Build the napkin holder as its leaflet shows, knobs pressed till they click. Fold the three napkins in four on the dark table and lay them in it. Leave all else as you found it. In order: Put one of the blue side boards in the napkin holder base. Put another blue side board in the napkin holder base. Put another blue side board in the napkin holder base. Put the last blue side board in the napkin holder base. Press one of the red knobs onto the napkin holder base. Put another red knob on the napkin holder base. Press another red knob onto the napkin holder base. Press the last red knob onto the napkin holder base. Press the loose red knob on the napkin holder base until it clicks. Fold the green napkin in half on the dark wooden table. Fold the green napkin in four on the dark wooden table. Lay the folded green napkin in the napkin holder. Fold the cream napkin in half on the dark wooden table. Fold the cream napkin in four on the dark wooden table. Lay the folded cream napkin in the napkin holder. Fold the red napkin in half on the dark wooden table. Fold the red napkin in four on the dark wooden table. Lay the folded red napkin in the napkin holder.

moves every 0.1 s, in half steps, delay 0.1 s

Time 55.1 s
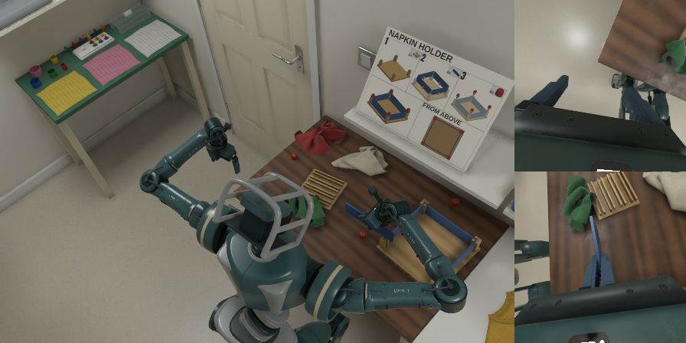C552 R538868478456578544570499571005e584823379 L415854539500600500580500440110e355830506

R571500427498508500500
R569500427498506500500
R571502429498506500500
R566502433500506500500
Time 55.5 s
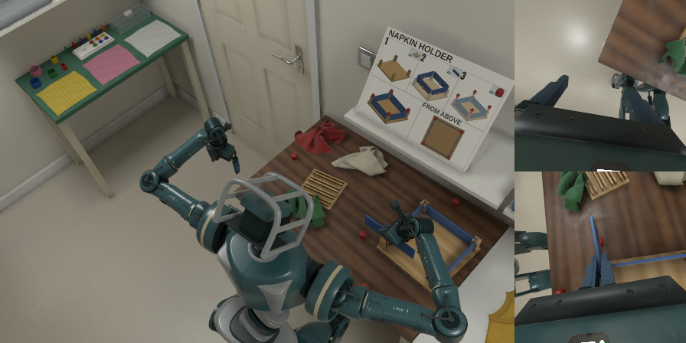C552 R555868460459579546574500567005e579828359 L415854539500600500580500440110e355830506

R555504444500506500500
R540506458498504500500
R526508475
R513506491
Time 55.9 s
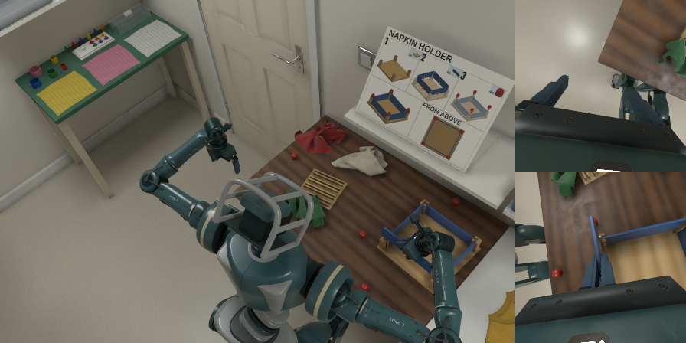C552 R567869448460579547577500564005e573831348 L415854539500600500580500440110e355830506

R504504498
hold
R500500500
hold
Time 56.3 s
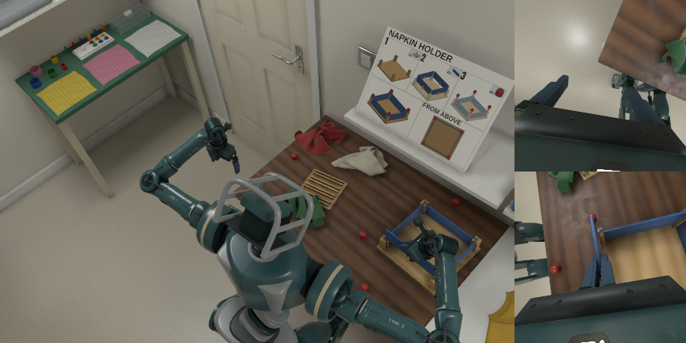C552 R569870447460579547577500564005e572831348 L415854539500600500580500440110e355830507

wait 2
R500502500
R500506500
R502508500502502500500
R502510500
R502510498
